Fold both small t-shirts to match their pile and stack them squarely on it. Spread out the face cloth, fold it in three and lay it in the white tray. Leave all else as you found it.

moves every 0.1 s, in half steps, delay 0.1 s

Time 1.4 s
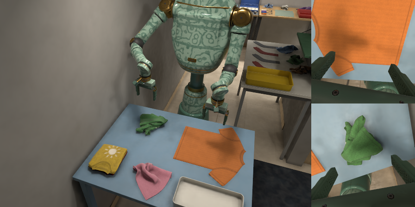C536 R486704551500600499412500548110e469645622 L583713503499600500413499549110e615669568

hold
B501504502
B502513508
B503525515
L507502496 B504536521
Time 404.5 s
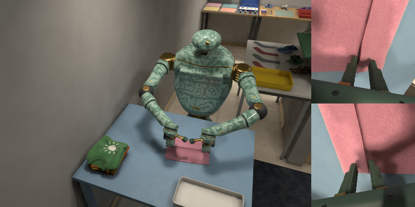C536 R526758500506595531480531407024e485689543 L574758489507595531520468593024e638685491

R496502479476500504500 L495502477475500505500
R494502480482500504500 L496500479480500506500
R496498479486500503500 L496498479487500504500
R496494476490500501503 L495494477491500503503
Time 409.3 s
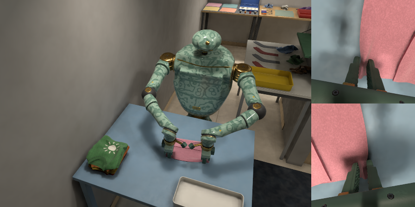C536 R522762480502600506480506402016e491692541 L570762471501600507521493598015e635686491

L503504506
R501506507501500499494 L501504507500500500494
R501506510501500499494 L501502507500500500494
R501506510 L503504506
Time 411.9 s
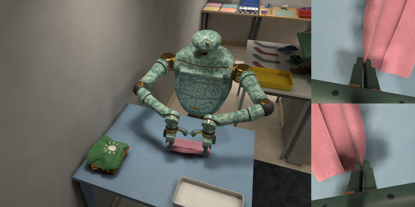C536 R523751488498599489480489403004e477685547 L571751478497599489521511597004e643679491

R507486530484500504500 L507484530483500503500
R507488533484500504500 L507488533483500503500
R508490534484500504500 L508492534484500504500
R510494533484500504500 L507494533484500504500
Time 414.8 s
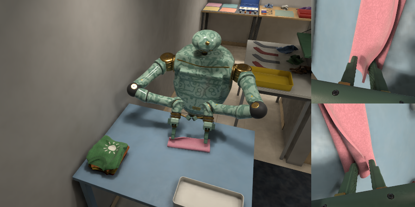C536 R528755509487579440484439423024e466695559 L576755499488579440516561578024e635683491

R499498499
R500498500
hold
hold
R501500504503500500500e500492497 L501500504503500500500
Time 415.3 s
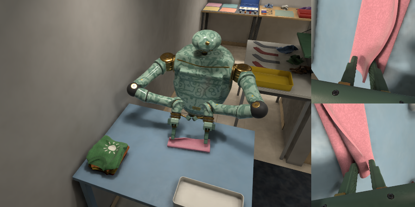C536 R528754508487579440484439423024e466694559 L576754498488579440516561577024e636683491

R503502509507500499500e499490496 L503500509507500499500
R504502513513500496500e499488496 L503502514513500496500
R504502518518500496500 L503504517518500496500
R504502521523500495500 L506502520523500495500
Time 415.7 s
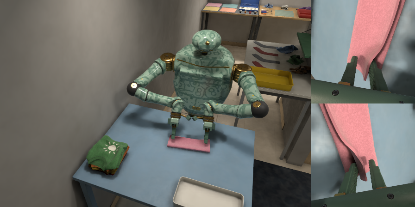C536 R528755510489582445483443419024e466693558 L576755500489583445517556581024e636682490

R505502523527500493500 L507502524525500495500
R507504524527500493500 L505504525528500495500
R507504524527500493500 L507506524528500495500
R505504523525500495500 L505504523525500495500
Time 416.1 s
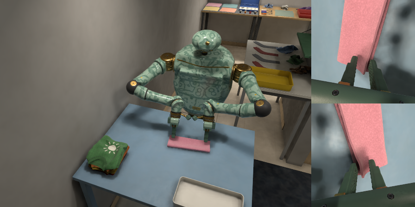C536 R529756515492592461482460410024e466689557 L577756505492592461519539590024e640680490

R506502520523500495500 L504502518521500496500
R503502514516500496500 L503500514516500496500
R501500510511500497500 L500500511511500497500
R501496504 L497496506507500499500
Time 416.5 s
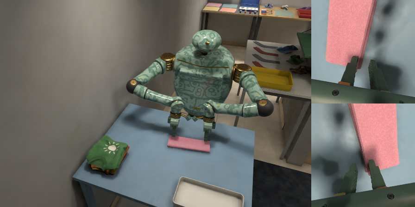C536 R530757519496597478481477405024e466687557 L578756509496597478520523595024e642680491

R501492499503500500504 L497492500503500500504
R503486494 L494486497
R504480493501500499504 L492480494501500499504
R504476493 L493478493
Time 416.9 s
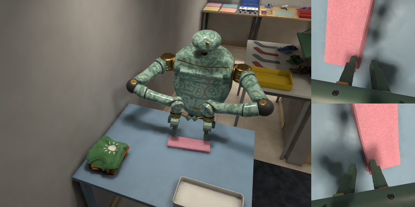C536 R531754519496598480480480404032e467685555 L577754509496598480520520596032e642678490

R504476490 L493476493500500500503
R504476490501500501500 L493476493
R504478493501500501504 L493478493
R503484494 L494484494
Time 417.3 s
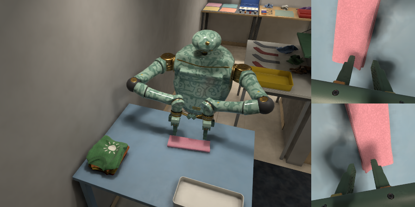C536 R531750517496598481480481404032e468682554 L576750508496598481520520596034e642675490

R503490497 L497490497
R501494499 L499494499
hold
hold
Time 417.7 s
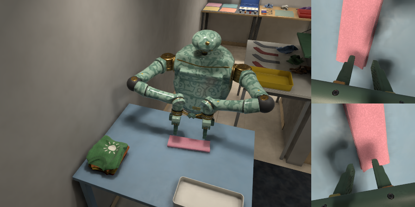C536 R532747516496598481480481404036e468680553 L575747507496598481520520596034e641673490

L501500501
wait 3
L501500501
hold
hold
R500506500 L500506500
R500514497 L500512497
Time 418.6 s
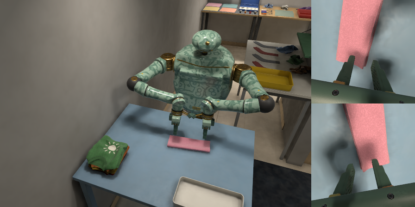C536 R532747516496598481480481404036e468680553 L575747507496598481520520596034e641673490

R500522497 L500520497
R500526497 L500526497
R500526497 L499528499
R499526499 L500526500
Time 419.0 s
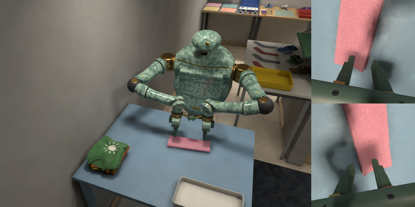C536 R532752515496598481480481404036e469684553 L575752506496598481520520596034e641676490

R499522499 L501522499
R500518500 L500518500
R500516500 L500516500
R500516500 L500516500
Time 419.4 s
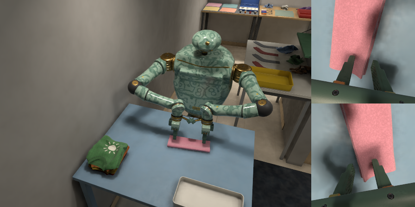C536 R532757515496598481480481404036e469687554 L575757506496598481520520596034e641680491

R501514501 L500514500
R501512501 L501512501
R500510500 L501508501
R500506500 L501506501
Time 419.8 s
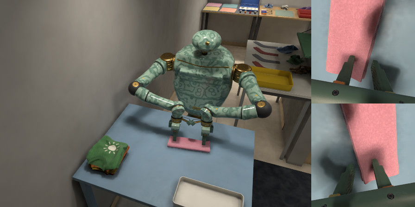C536 R532761515496598481480481404036e470690554 L575761505496598481520520596035e641683491

hold
hold
hold
R499502499500500500496 L500500497503500500497
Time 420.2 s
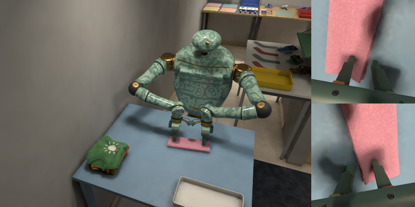C536 R532761515496598481480481404036e470690554 L575761505496598480520520596035e641683491

R499502496500500500492 L500500494503500500493
R499502493 L500502494
R497502494501500499496 L499502496500500500496
R497502494 L499500493
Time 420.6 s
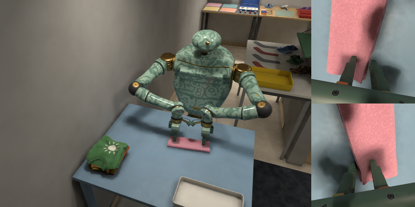C536 R532761513496598481480480404025e470690554 L575761505496598481520519596025e641683491

R499502496500500500496 L499500493500500500495
R499502496
R499502496501500501495 L500502494500500500495
R497502494 L499502493
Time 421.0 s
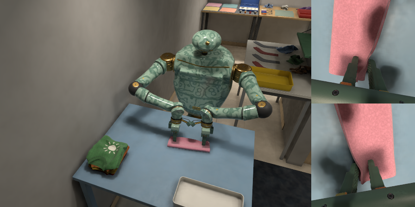C536 R531761513496598481481481404018e470690554 L574761504496598481520519596018e642683491

R497502494500502500494 L499502493500500500494
hold
R497502497 L500502494
R497502497501500501493 L501502496500500500493
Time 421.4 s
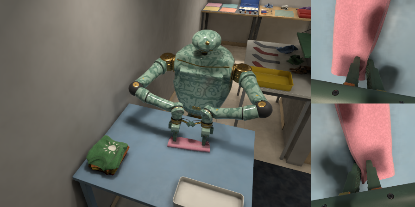C536 R531761512496598481480481404014e470690554 L574760503496598481520519596014e642683491

R497502497501500501493 L500502497500500500493
R499504499500500500500 L501504499501500499495
L501504499500500497495
hold
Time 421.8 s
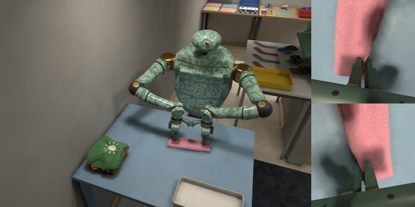C536 R531760512496598481480481404008e470689553 L574760502496598481520519596007e642682491

L501506499500500500500
hold
hold
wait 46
R497498500 L501500499
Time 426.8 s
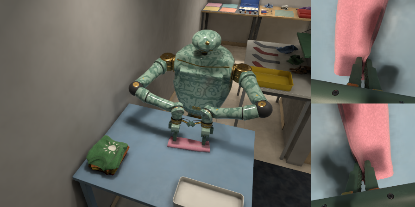C536 R531760512496598481480480404008e470689553 L574760502496598481521519596007e642682491

R497492500499500501500 L501494499497500500500
R499486499494500503500 L501488499494500500500
R499480499491500503500 L501480499493500501500
R499474499490500501500 L500474497490500501500
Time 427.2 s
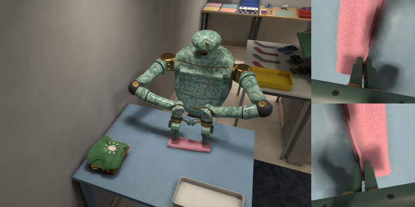C536 R531758511495597478480478405007e470688553 L574758502495598479521522595006e641681491

R499470499489500503500 L500470497487498501500
R499468499487500504500 L499468496486500503500
R500468497487500504500 L499468496486500503500
R499468496489500503500 L500470497489500503500
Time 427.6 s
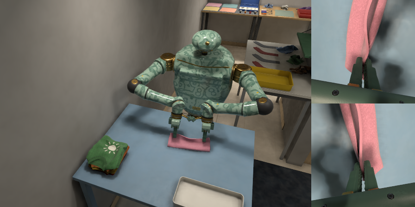C536 R531751511494595470481469407007e468685554 L574751501493595469520531593006e641677490

R497470494489500503500 L499472496489500503500
R497472489487502504500 L497470489487500501500
R494470483487502504500 L494470480487502501500
R493468476487502504500 L492470469487504504500
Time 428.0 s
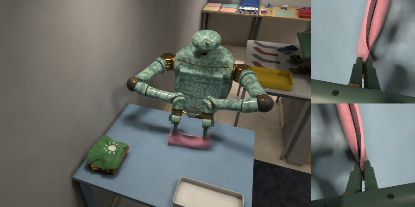C536 R530745509491592461481460410007e468682554 L573744499492592461519540590005e640672490

R492466466486506503500 L490468459487504504500
R489466457486506503500 L488466448486506503500
R485468453487506504500 L483466440484506504500
R483470449487508504500 L483470440486506503500
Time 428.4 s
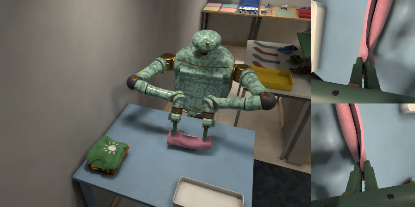C536 R528737500488587452479451416007e468678553 L571737489488587453522549584005e642669490

R486472449487508504500 L483474438487508504500
R486480452487506504500 L483478438487508504500
R485484453489506506500 L483484440487508504500
R483490452490508504500 L482490442490506504500
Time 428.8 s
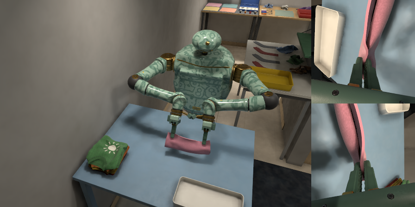C536 R525732489483582445476443422007e470676551 L567732475483582445525557578005e645668491

R485492450491508503500 L482494442490506504500
R483494449491506503500 L482494436490508504500
R481494446490506504500 L479494433490508504500
R481496443490508504500 L476494431491508503500
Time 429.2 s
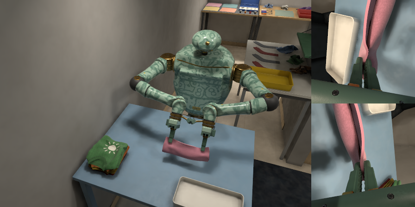C536 R521731476477577441473436428007e474678548 L562731459477577441528563572005e646672491

R479496442491508503500 L478496429491508503500e487506498
R479496442491508503500 L478496429490508504500e487506498
R481496443491508503500 L476496433491508506500
R482496448493506504500 L479496439493506504500
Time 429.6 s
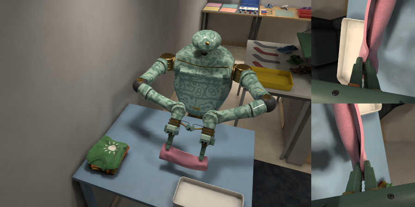C536 R518730464472574438470432433007e478679545 L558730445472574438530568567005e644672490

R485496453493506504500 L482496442494506503500
R486496460494506503500 L483496452494506503500
R488498467496504501500 L486498460494504503500
R492498477496504501500 L492500472496502501500
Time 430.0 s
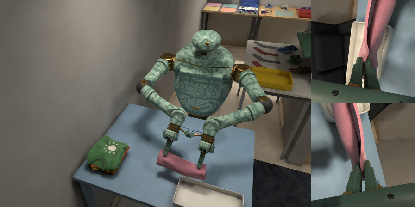C536 R515729453468571437469429437007e484680542 L554729433468571437532571563005e640675490

R493498487 L494500483497502500500
R497498494 L499498493
hold
hold
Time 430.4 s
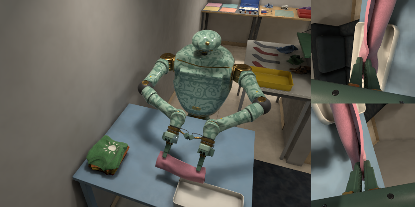C536 R514729450467570436468428438007e486681541 L553729430467570436532572562005e638676490

L500500500
hold
hold
L501498501
B500503503
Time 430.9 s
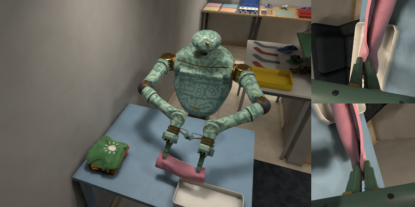C536 R514729450467570436468428438007e486681541 L552729430467570436532572562005e637676490

B502513515
B503527530
B503536539
B503534538
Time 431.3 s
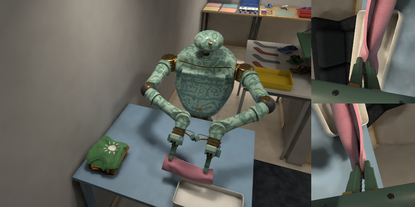C536 R531729443472570434472428436007e501681529 L571729425471570434529572564005e656676490

B503523527
L491496506499500499490
L491496503499498499500
L496498501
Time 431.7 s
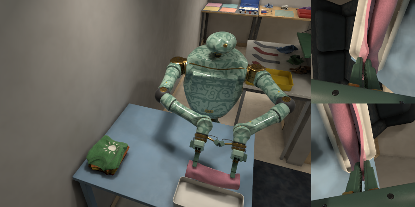C536 R550729436475570433476428435007e510681522 L591729420475570433524572565005e667676491

hold
hold
hold
hold
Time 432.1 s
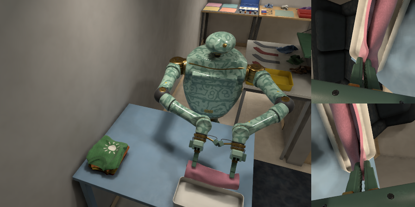C536 R550729436476570432476428435007e510681522 L591729420475569432524572565005e667676491

hold
hold
hold
hold
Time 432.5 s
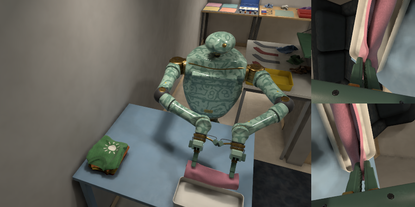C536 R549729436476570432476428435007e510681522 L590729420475569432524572565005e667676491

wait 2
R501496501 L501496501
Re497504497 Le503502497
Re492510494 Le506508494
Re490512493 Le507514493
R500498500e490512493 L500498500e506514492
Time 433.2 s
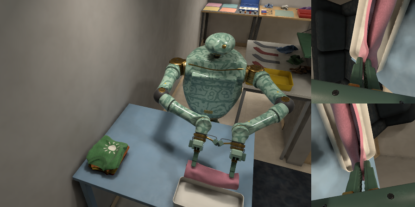C536 R549729436475570432476428435007e509682522 L590729421476569432524572565005e667677490

R499498501e493510496 L499498501e503510494
Re497506497 Le500506497
hold
R501500501
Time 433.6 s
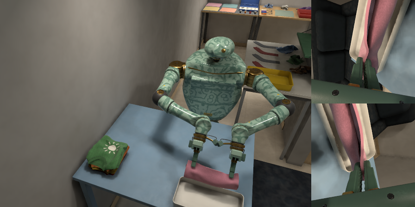C536 R549729436475570432476428435007e508684520 L590729420476569432524572565005e668679489

hold
hold
hold
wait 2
R497500497 L501500496
